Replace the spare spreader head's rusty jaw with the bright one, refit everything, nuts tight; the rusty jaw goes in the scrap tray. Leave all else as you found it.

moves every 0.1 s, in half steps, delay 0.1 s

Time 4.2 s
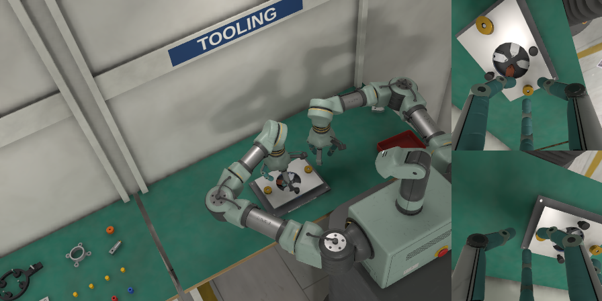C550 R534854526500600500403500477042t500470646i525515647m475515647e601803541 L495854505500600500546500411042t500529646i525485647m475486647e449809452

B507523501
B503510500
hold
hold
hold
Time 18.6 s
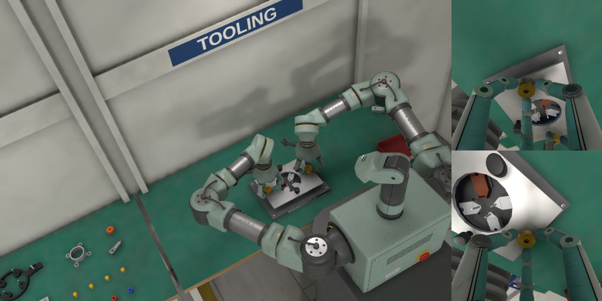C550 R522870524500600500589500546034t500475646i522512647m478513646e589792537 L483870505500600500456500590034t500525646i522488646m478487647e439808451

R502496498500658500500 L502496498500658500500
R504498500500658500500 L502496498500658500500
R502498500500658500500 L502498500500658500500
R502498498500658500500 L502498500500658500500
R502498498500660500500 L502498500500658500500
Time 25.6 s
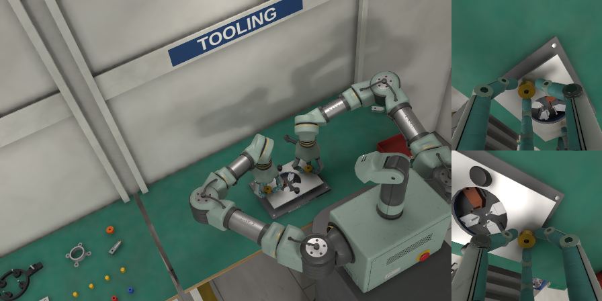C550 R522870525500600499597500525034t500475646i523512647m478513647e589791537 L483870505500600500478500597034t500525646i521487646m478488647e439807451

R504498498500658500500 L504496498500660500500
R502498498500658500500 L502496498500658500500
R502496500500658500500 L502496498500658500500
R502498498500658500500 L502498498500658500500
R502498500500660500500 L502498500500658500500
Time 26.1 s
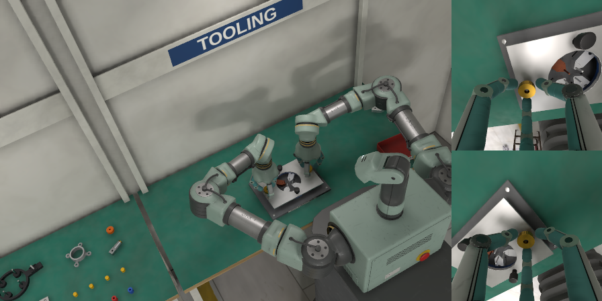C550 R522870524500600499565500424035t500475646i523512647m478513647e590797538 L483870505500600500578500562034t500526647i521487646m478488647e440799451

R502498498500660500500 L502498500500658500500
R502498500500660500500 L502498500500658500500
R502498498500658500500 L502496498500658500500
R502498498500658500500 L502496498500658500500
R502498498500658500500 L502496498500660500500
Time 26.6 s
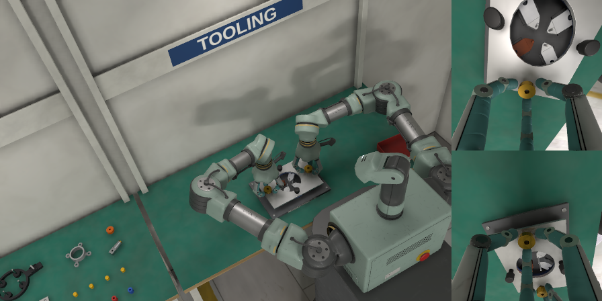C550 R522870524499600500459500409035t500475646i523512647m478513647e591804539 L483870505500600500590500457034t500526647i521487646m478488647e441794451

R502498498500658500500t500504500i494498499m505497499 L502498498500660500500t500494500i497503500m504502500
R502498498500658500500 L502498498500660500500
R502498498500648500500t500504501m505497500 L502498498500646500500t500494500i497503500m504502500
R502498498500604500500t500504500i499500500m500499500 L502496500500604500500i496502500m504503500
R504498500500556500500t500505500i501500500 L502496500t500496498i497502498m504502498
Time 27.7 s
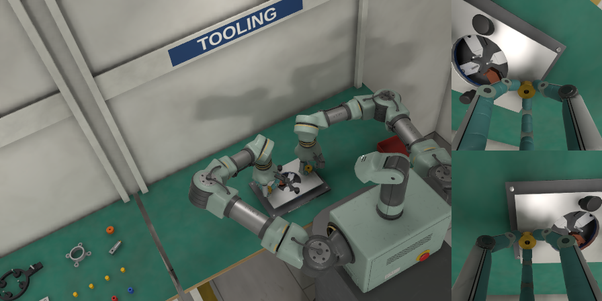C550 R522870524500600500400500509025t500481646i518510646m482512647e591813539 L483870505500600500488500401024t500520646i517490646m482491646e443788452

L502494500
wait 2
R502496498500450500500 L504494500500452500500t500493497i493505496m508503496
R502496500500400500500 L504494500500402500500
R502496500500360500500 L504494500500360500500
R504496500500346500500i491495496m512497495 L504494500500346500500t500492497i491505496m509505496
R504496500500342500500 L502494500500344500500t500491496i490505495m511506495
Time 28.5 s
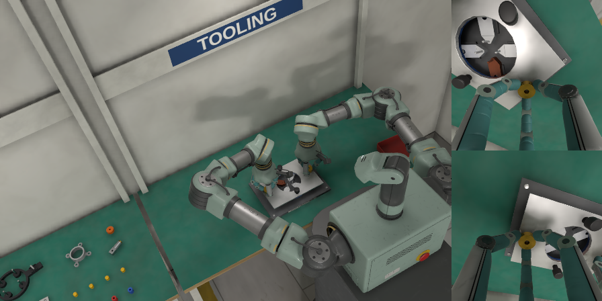C550 R522870524500600500405500468024t500481646i517511646m481510647e591810539 L483870505500600500529500404024t500520646i518490646m483490646e442789452

R502496498500342500500t500507497i490494496m514497495 L502494500500342500500t500489495i488506494m512507494
R502496498500342500500t500508496i488493494m515495493 L502494500500342500500
R502496498498342500500t500509496i487493494m517495493 L502494500500342502500i488506495e494532500
R504496498498340500500t500508496i489494494m515496493 L502494500500342502500
R504496498500340500500t500509496i488493494m517496493 L502494500500342502500
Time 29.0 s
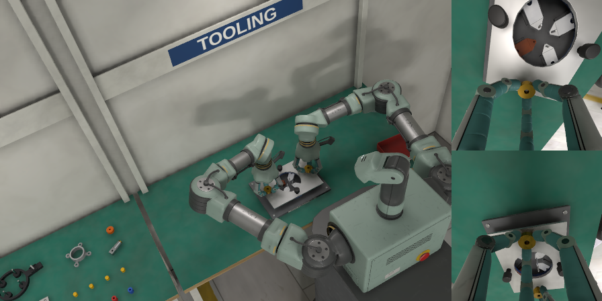C550 R522870525500600500487500401024t500481646i517510646m481511647e591802539 L483870505500600500599500483024t500520646i518490646m483490646e441794451

R504496496500340500500 L502494500500342500500
R504496496500342500500 L502494500500342500500
R504496496500342500500 L502494500500342500500
R506496496500342500500 L502494500500340502500
R506496498500340500500 L502494498500340502500
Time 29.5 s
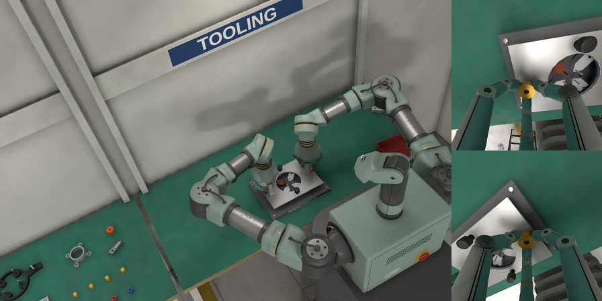C550 R522870525500600500577500436024t500480646i517509646m482511646e590795538 L483870505500600499567500574024t500520646i518490646m482490646e440801451

R506496498500340500500 L502494498500342502500
R506496498500340500500 L502494498500342500500
R506496498500342500500 L502494498500342500500
R506496498500342500500 L504494498500342500500
R506496498500342500500 L504494498500342500500
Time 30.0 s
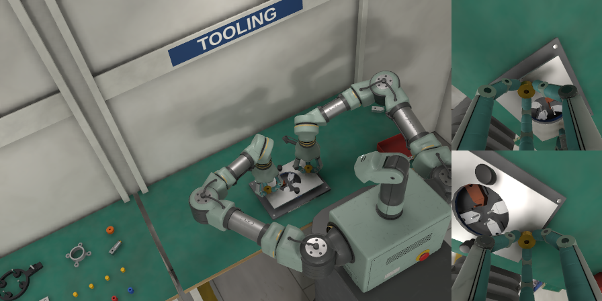C550 R522870525500600500586500552024t500480646i518509646m483511646e589790537 L483870505501600500453500588024t500519646i518490646m483490646e439808450

R506496498500340500500 L504494498500342500500
R504496500500340500500i485495493m514496494 L504494498500342500500
R504496500500340500500 L504494500500342502500
R504496500502342500500 L504494500500342502500
R504496500502342500500 L504494500500342500500
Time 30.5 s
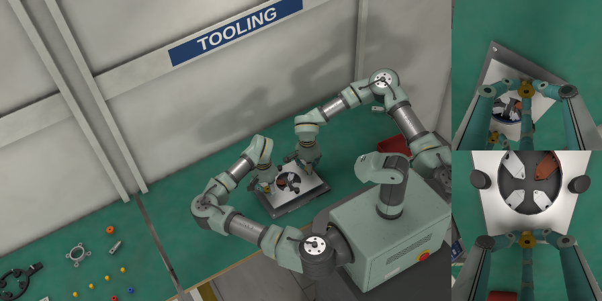C550 R522870524500600500491500600024t500480646i518509646m483511646e588787536 L483870505501600500400501496024t500519646i518490646m483490646e439815450

R504496500500350500500t500507497i489496495m511496495 L504494500500350500500t500493497i490504495m508506496
R504496500500388500500t500502499i496498498m504499498 L504494500500390500500t500497499i496501499m503502499
R504496500500442500500t500499500i501500500m499500500 L504494500500444500500t500501500i501499500m499499500
R504496500500522500500t500497500i502501500m499501500 L504494500500524500500t500502500i502499500m498498500e502498504
R502496498500590500500t500496500i503501500m498502500 L502496500500590500500t500502500i503498500m497498500
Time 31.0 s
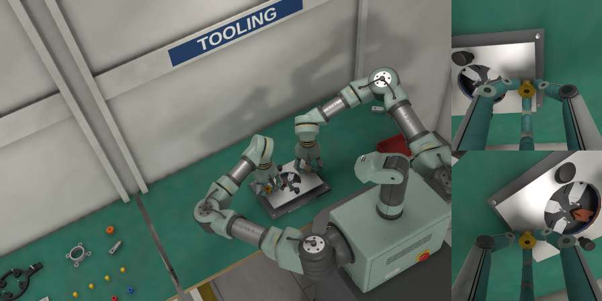C550 R522870524500600500416500554026t500480646i519511647m482512647e587784535 L483870505500600500441500419026t500521647i519490646m482490646e440822451

R502498498500636500500m498502500 L502496498500634500500t500502499
R502498498500654500500 L502498498500652500500m499499500
R502498500500658500500t500499500m498500500 L502498498500656500500
R502498500500658500500t500499500i500501500 L502498498500658500500t500501500m499500500
R504498498500658500500 L502498498500658500500i500499500
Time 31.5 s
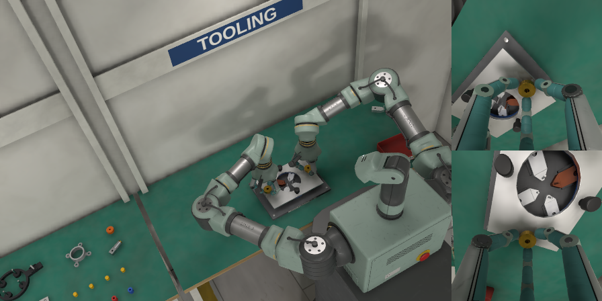C550 R522870524500600500482500598033t500476646i522512647m480514647e587786536 L483869505500600500401500488032t500524646i522488646m480488646e439816450

R502498498500658500500t500499500 L502498498500658500500
R502498498500658500500 L502496498500658500500
R502498498500658500500m499499500 L502496500500658500500
R502498498502658500500e504532508 L502496500500658500500
R504498498502658500500 L502498500500660500500
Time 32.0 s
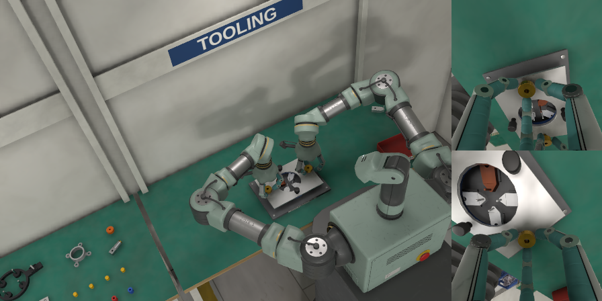C550 R522870524500600499581500559034t500475646i522512647m479513647e588790537 L483869505500600500445501584033t500525646i522487647m479488646e439807451

R504498498500660500500 L502498498502660500500
R502496500500660500500 L502498498502658500500
R502498500500660500500 L502496498500658500500
R502498500502658500500 L502496498500658500500
R502498498500658500500 L502496500500658500500
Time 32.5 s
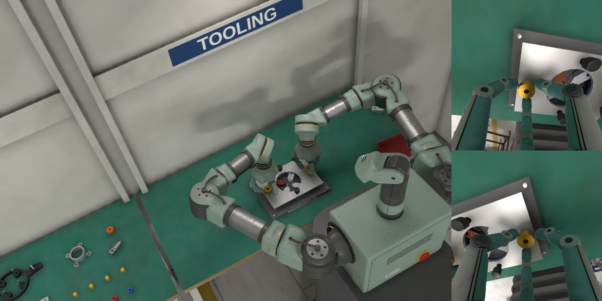C550 R522870525500600499588499453034t500475646i522512647m478512647e590796538 L483870505500600500552500586033t500525646i522487647m479488646e440800451

R502498498500658500500 L502498498500658500500
R502496498500658500500 L502496498500658500500
R502498498500658500500 L502498498500660500500
R502498498500658500500 L502496500500660500500
R502498498500660500500 L504498498500660500500
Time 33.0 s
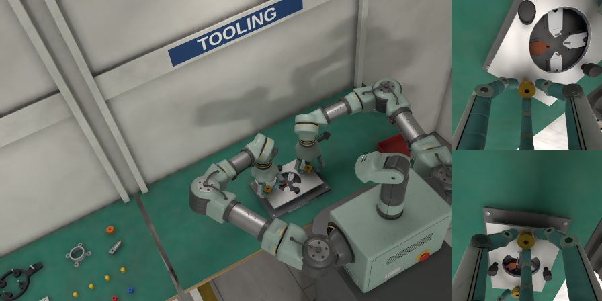C550 R522870525500600500497500400034t500475646i522512647m478512647e591802539 L483869505500600500600500491033t500525646i522487647m479488646e441794451

R502498500500660500500 L502496500500658500500
R502498500500660500500t500503500i496498500m504498500 L502498498500658500500t500497500i497502500m503502500
R502498498500658500500t500504500m505497500 L502496500500658500500t500496500i496503500m504502500
R502498498500650500500i496498500 L502498498500650500500m504502500
R502498498500608500500t500504501i495497500m501500500 L502496498500610500500t500496500i496502500m504502500
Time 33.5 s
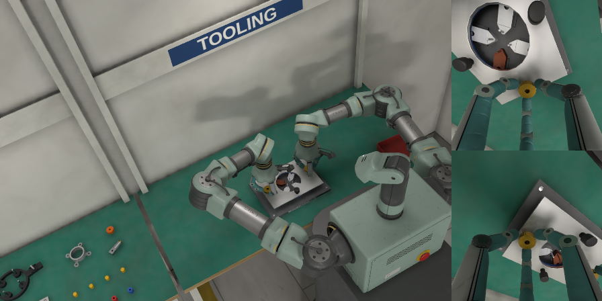C550 R522870525500600500408500460029t500477646i519511647m480511647e591809539 L483869505500600500535500406029t500523646i520489647m480489646e442789452

R504498500500560500500t500504500i500500499 Lt500499500i499500500m501500500
Rt500505500m500499499 Lt500496498i494504497m506503497
Rt500502499i494498498m506496498 L502498500t500492496i489507494m511506494
Rt500505498i488495496m510493496 Lt500490496i487509493m514508493
Rt500506497i486494495m512492495
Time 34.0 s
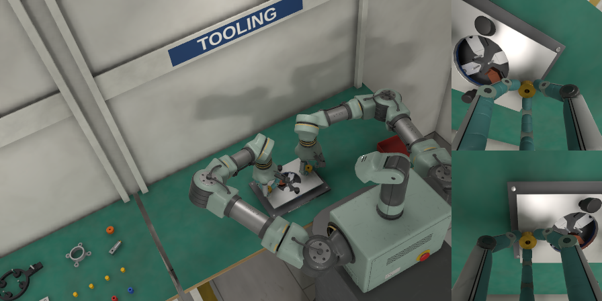C550 R523870525500600500400500507026t500481647i520510647m481512647e591813539 L483869505500600500488500401025t500521646i517490646m482490646e443787452

R502496498500474500500t500506497m511493495 L502496498500474500500t500491496i488507494m513507494
R502496498500426500500 L502496498500426502500
R502496498500382500500m511494495 L502496498500380502500
R502496498502354500500i489494495m512496495 L502496498500354500500
R502496498500346500500 L502496498500346500500
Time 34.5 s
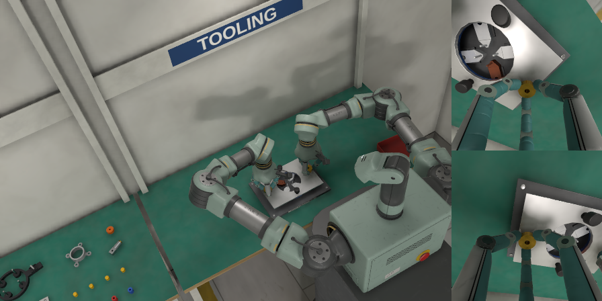C550 R522870524500600500403500475024t500481646i517510647m481510647e591810539 L483870505500600500519500402024t500521646i518491646m483490646e443788452

R502496498500342500500 L502496500500342500500
R502496498500342500500t500508496i489493494m514497494 L504496500500342500500
R504496498500342500500t500507497i490494496m513498495 L504496500500340502500i487505494m511509494
R504496498500342500500t500508497i489493495m514497495 L504496500502342502500
R504496498500342500500t500509496i488493494m515496494 L504496500500342502500
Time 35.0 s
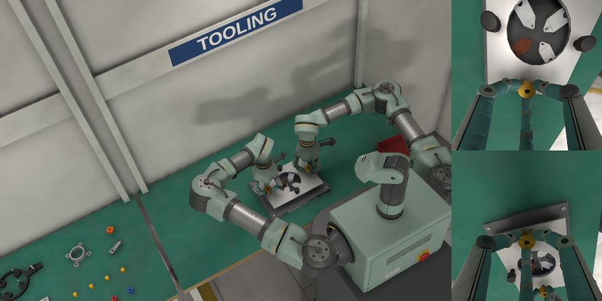C550 R522870525500600500478500403024t500480646i517509646m481510647e591802539 L483870505500600499596500472024t500521646i517491646m483490646e441793451

R504496498500342500500t500510495i486492493m517496493 L504496498502342500500
R504496498500342500500i486493493 L504496500500342500500
R504496496500342500500 L504496500500342500500e494540498
R504496496500342500500 L504496500500342500500
R504496496500342500500 L502496500500340500500
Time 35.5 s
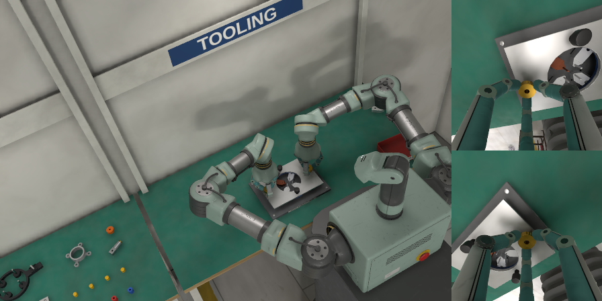C550 R522870525500600500578500437024t500480646i517509647m482510647e590796538 L483869505500600499567500574024t500520646i517490646m482490646e440799451

R506496498500342500500 L504496500500340502500
R506496498500342500500 L504496500500340502500
R506498500500342500500 L504496500500342502500
R506498500500342498500 L502496500500342500500
R504498500500342498500 L502496500500342500500
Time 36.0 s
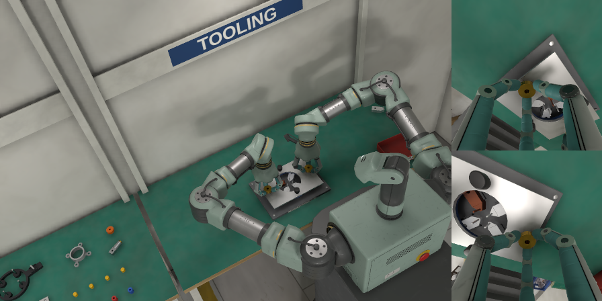C550 R522869524500600500591500542024t500480646i519508647m483511647e589790537 L483869505500600500462500593024t500520646i517490646m482490646e439806451

R504496500500342498500 L502496500500342500500
R504496500500342500500t500510496i484495493m513494494 L504496500500342500500
R504496500500342500500 L504498500500342500500
R504498500500342500500 L504498500500342500500
R504498500500342500500 L502498500500342502500
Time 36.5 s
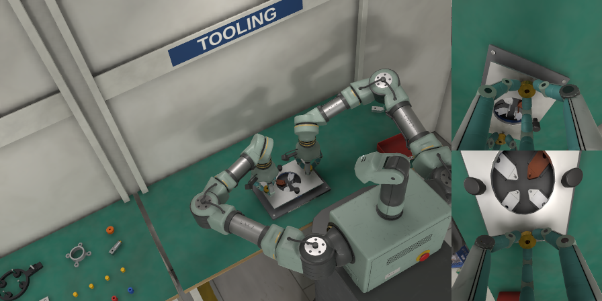C550 R522869524500600500502500600024t500481646i519509647m483511647e588787536 L483869505501600500400501507024t500520646i517490646m482490646e439814450

R504498500500342500500 L502496500500342502500
R504494500500368500500 L502494500500368500500
R504490500500416500500 L502490500500416500500
R502488498500460500500 L502488498
R502490498 L502490498500488500500
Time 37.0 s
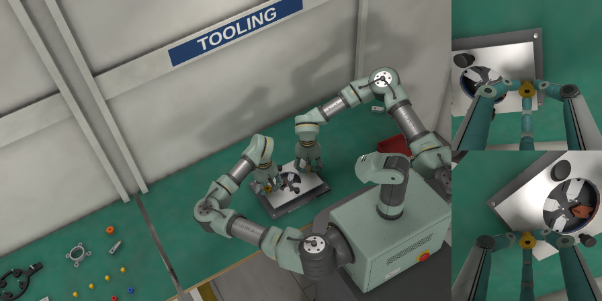C550 R522869524500600500418500557023t500482646i518509647m483512647e587784535 L483869505500600500439500420024t500521646i517490646m482490646e440821451

Rt500505498i487496495m511495495
hold
Li488507494
Ri486495494
hold
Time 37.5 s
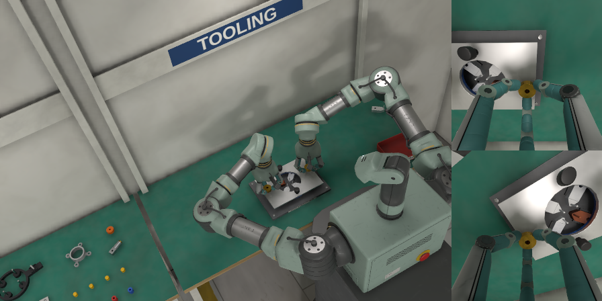C550 R522868524500600500415500552024t500481646i518510647m482511647e587783535 L483868505500600500444500417024t500521646i517490646m482490646e440821451

hold
hold
L502498498
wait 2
R504482500500506500500 L502482498500506500500
R506468502500514500500 L500468496500514500500
R525464511500534500500 L481464487500532500500
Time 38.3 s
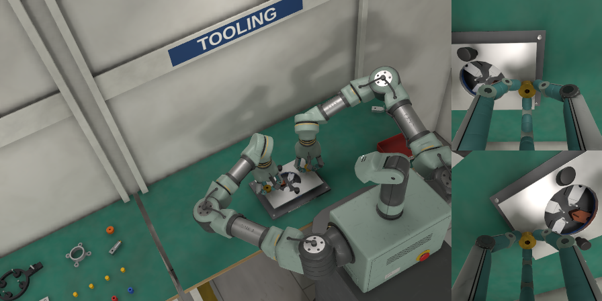C550 R522867524500600500415500553024t500481646i518510647m482511647e587783535 L483867505500600500443500418024t500521646i517490646m482490646e440821451

R547474522500554500500 L459474476500552502500
R572484535500574500500 L432486463500574502500
R588494544500588500500i485493492m513496494 L416494454500590500500
R588508544500598500500t500507498i483493492m515495494 L416508454500598500500
R578526538500600500500t500508497i482492491m516494493 L426524457500600500500
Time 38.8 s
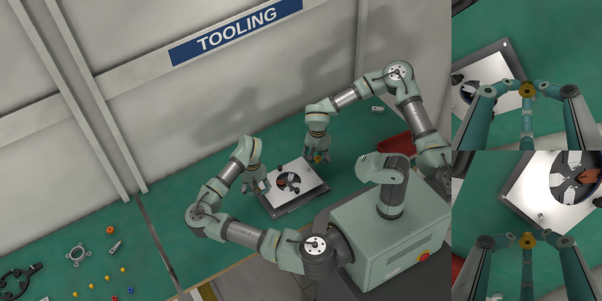C550 R534863530500600500447500585024t500481646i518510647m482511647e598780536 L471864500500600500413500450024t500521646i517490646m482490646e435814443

R555550525500598500500i484493493 L451550470500598500500
R533568514500590500500i484493492 L473566481500592500500
R514570505500576500500 L490570492500576500500
R506562502500556500500 L498560496500556502500
R502546500502534500500 L500546498500534502500
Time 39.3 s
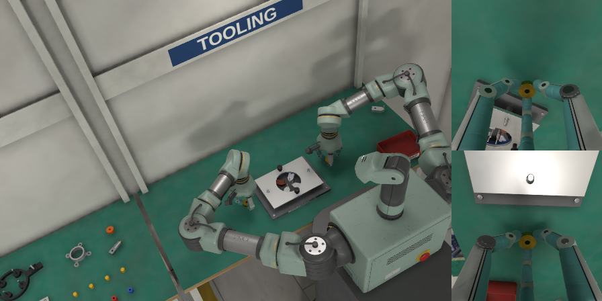C550 R543873534500600500503500600024t500481646i518510647m482511647e608788540 L463873495501600500400501508024t500521646i517490646m482490646e430815432

R502536498 L502534498
L504520498
R502510498
hold
L502498500
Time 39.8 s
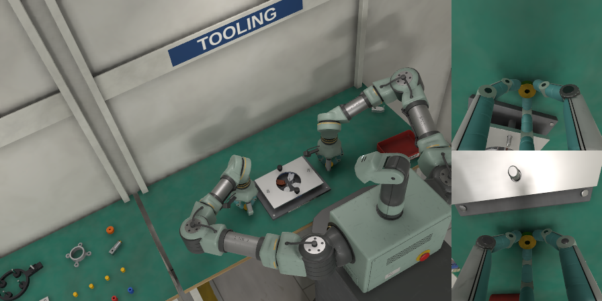C550 R543881535501600501518499598024t500481646i518510647m482511647e607793541 L462881495500600500403500523024t500521646i517490646m482490646e431818432

hold
hold
Rt500504499i492496497m508497497 Lt500496498i494504497m506504497
R502496500t500499500i499500500m501500500 L502496498t500499500i499500500m500500501
Rt500498500i501501500m499501500 Lt500501500i501499500m499499500
R502494500500502500500t500497500i502502500m498502500 L502494498t500502500i502498500m498499500
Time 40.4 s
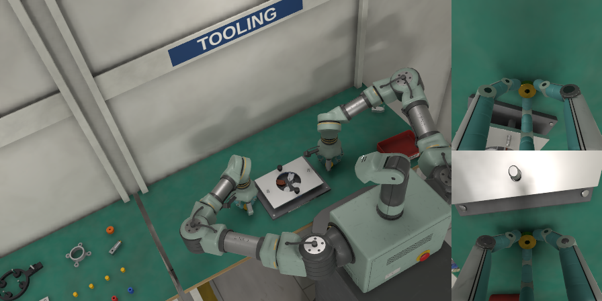C550 R543881535500600501518499598026t500480647i519510647m481512648e607793541 L462881495500600500403500522026t500522646i518490646m481490647e431818432

R504482500500510500500t500497499i503502499m497502499 L502478500t500503500i502499500m498499500
R504468500500522500500t500496500i504502500m496502500 L502456500500506500500i502499500m498499500
R506462500500546500500i503502500m497501500 L502428500500532500500t500501500i502499500m498499500
R510464502500570500500t500504501i496498500m505496500 L504410500500562500500i502499500m498499500
R510472502500590502500t500510500i490495499m510493499 L515408511500588500500t500501500i502499500
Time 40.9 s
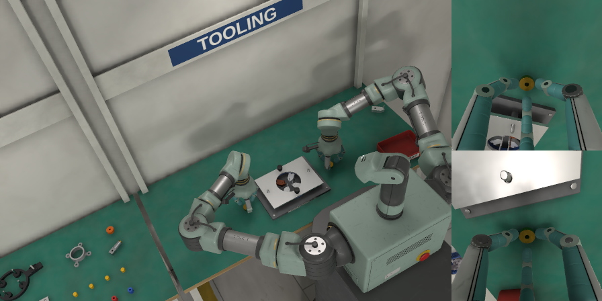C550 R543877535501600500533499594035t500475646i522513647m477514647e608791540 L462874495500600500405500531032t500525646i521488646m479488647e430815432

R512478503500600502500t500503499i494497498m506496498 L529418527500604500500m499499500
R512482503500604500500t500503500i498499500m503498500 L550444552500610500500i501499500
R512484505500604500500t500502499i499499499m502499499 L569468571500614500500
R512486505500604500500t500507498i494497498m507496497 L582488584500614500500
R512486505500604500500t500503500i497498500m503498500 L588496588500614500500
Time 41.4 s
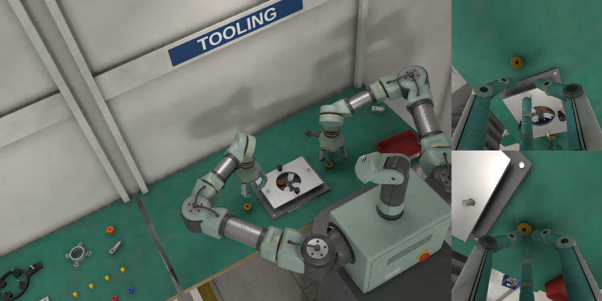C550 R545873536500600500582500557019t500482646i516509646m485509646e611792541 L469861502500600500443500582035t500526646i522487646m478487647e434803441

R512486503500606500500t500499500i501501500m500500501 L588498590500614500500
R510486502500606500500t500502499i497498499m503498499 L588500588500612500500
R510488502500606500500t500500501i500500501m499500501 L582500584502606500500
R510488502500606500500t500502500i498499500m503498499 L574498575502596500500
R512486503500606500500t500504498i494497497m507496496 L559498559502576500500
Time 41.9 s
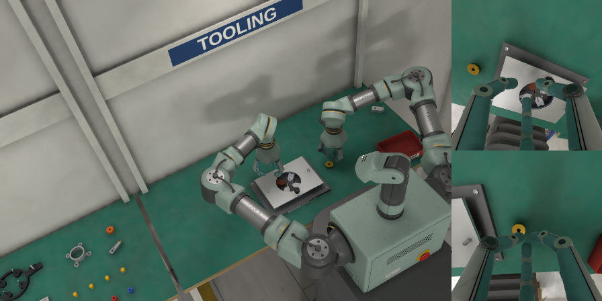C550 R547870537500600500598500479011t500486646i512507645m489506646e615794541 L489861521500600499526501597035t500526646i522487646m478487647e448798462

R510486504500606500500t500499501i500500501m499501501 L542498542502556500500
R510486502500606500500 L525498523502532500500
R510488502500604500500t500497502
R510486502502604500500
R510486504500604500500
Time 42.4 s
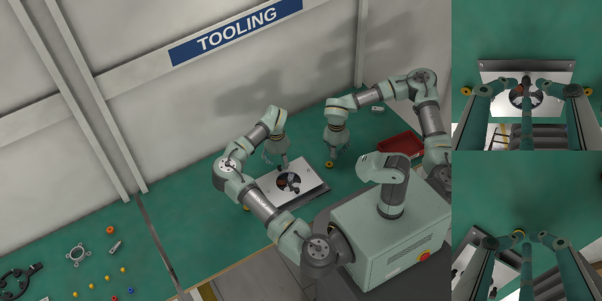C550 R549868538500600499557500418011t500486647i512507646m488507647e618796541 L496862529500600500555500584035t500526646i522487646m478487647e457796470

R508486504500600500500 L500498498500500500500
R508488504500594500500
R506490502500576500500 L500498498
R506492500500556500500
R504494498500532500500
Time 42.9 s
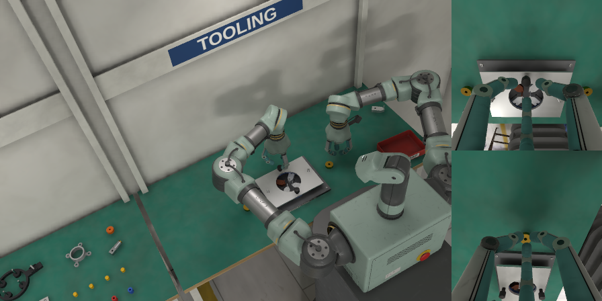C550 R551866539499600500496500400012t500485647i512507646m488507647e621799541 L496862529500600500555500583035t500526646i522487646m478487647e457796470

R502496498
hold
R500498498
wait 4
R498498496 L498498496
hold
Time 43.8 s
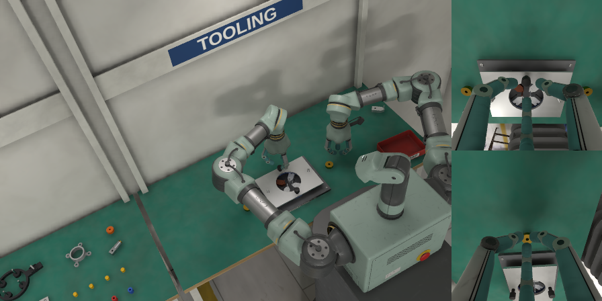C550 R551866539500600500486500401012t500485647i512507646m488507647e621799541 L496862529500600500555500584035t500526646i522487646m478487647e457796470

hold
hold
hold
L502512498
L502528496502502500500
L502540496
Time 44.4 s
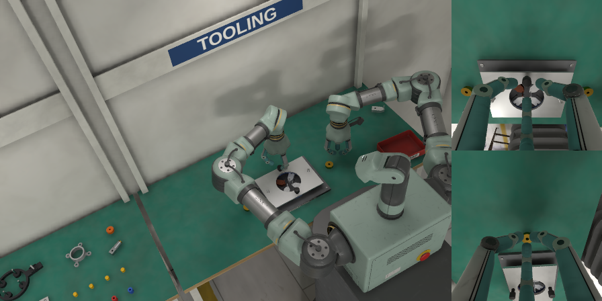C550 R551866539500600500486500401012t500485647i512507646m488507647e621799541 L496863529500600500555500584035t500526646i522487646m478487647e457797470

L500542496
L500536498
L500530498
L500520498
hold
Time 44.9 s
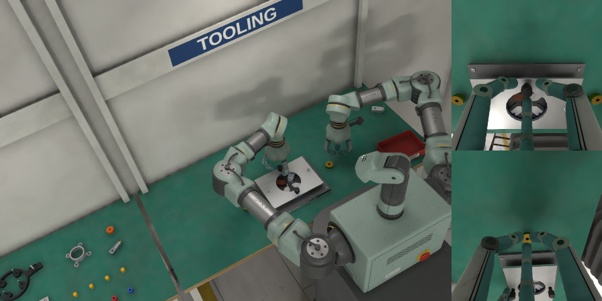C550 R551866539500600500486500401012t500485647i512507646m488507647e621799541 L496871529500600500556500583035t500526646i522487646m478487647e456802470

hold
Lt500497500i497502500m504502500
Lt500496500i496502500m505502500
Lm505502500
Lt500496500i496502500m505503500
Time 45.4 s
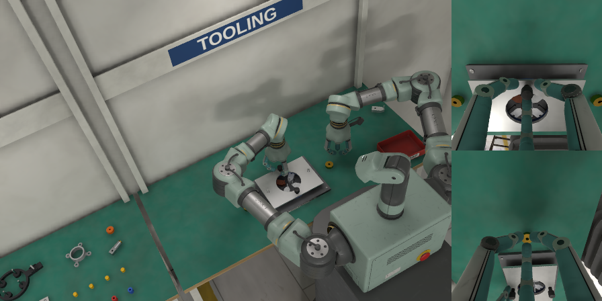C550 R551866539500600500486500401012t500485647i512507646m488507647e621799541 L495871529500600500556500583029t500523646i520489646m481489647e456803470

Lt500496500i496502500m505503500
Lt500496500i496502500m505503500
Lt500496500i496502500m505503499
Lt500496500i496502500m501501499
Lt500501500i496502500
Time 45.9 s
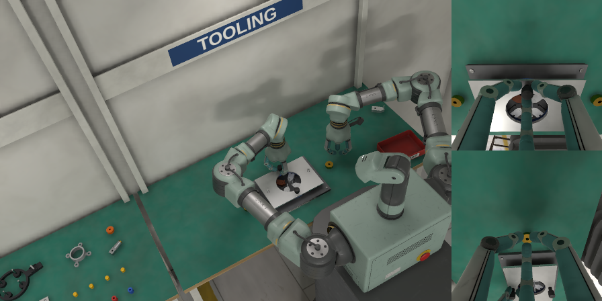C550 R551866539500600500486500401012t500485647i512507646m488507647e621799541 L496871528500600500556500583018t500517646i515491646m486492647e456803470

Lt500499500i500501500m501501499
Lt500487493i484510490m518511489
Lt500474485i471517477m532518476
Lt500475485i471517477m532518475
Lt500474484i470517475m532519474
hold
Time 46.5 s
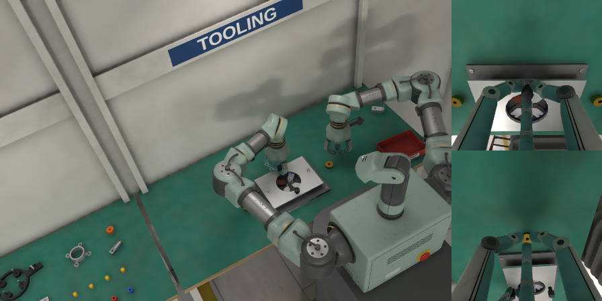C550 R551866539500600500486500401012t500485647i512507646m488507647e621799541 L496872529500600500556500583012t500515645i512493645m489493646e456803470

Lm531519475
Lt500477486i472516478m529518477
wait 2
L502492498492500496500
L500486498486500493500
L500476500486500493500
L500466498t500474484i469518474m532520472
L502460498t500471481i467520470m536522467
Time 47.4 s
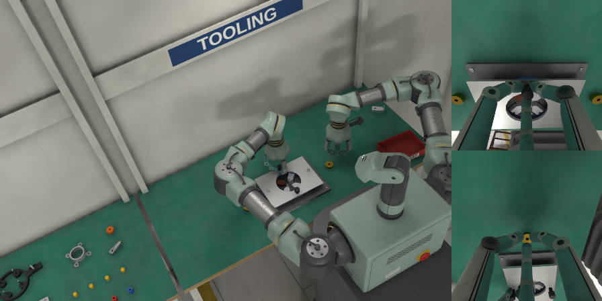C550 R551866539500600500486500401012t500485647i512507646m488507647e621799541 L495871529503600495556503583012t500515645i511493645m488492646e457802471

L500452496498500498500t500468478i464521465m538524462
L496442494
L483434487
L446448468e468474465
L407468446e443488441
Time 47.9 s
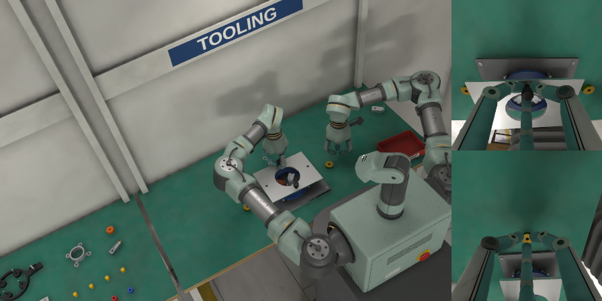C550 R551866539500600500486500401012t500485647i512507646m488507647e621799541 L495861528504600494556503583012t500515645i511493645m488493646e457796471

L373488430
R498496496 L358494423
L354496419
L354494419
L356494419
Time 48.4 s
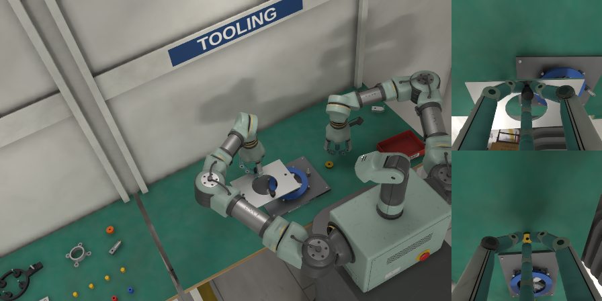C550 R551866539500600500486500401012t500485647i512507646m488507647e621799541 L474858518504600494556503583012t500515645i511493645m488493646e443794454

L356496419
L356496419
L356498419
L358506421
L366520426
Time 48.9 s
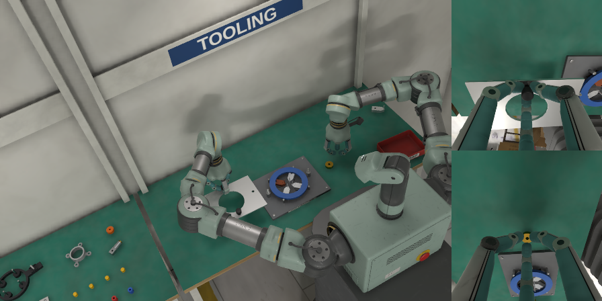C550 R551866539500600500486500401012t500485647i512507646m488507647e621799541 L440858501504600494556503583012t500515645i511493645m488493646e432794434

L401554445
L440584465i465521466m537525461
L477590485
L496576494
L502554500
